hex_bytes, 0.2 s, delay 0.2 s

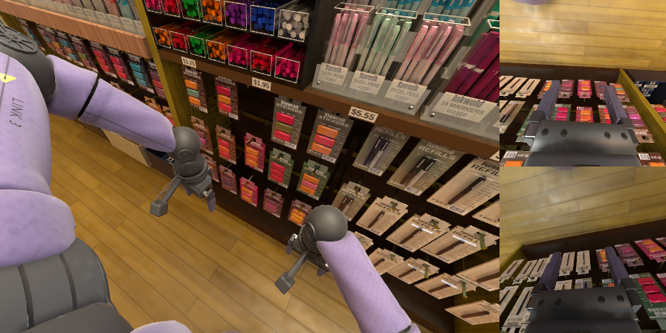R 126 504 159, -1 100 -1, -80 0 60, 68. L -122 437 282, 0 100 -1, -80 0 59, 68. Camera 1023, 0 75 66, 100 0 0

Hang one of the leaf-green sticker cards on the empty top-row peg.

7F57FB8D88008008000008048058D2800800800000
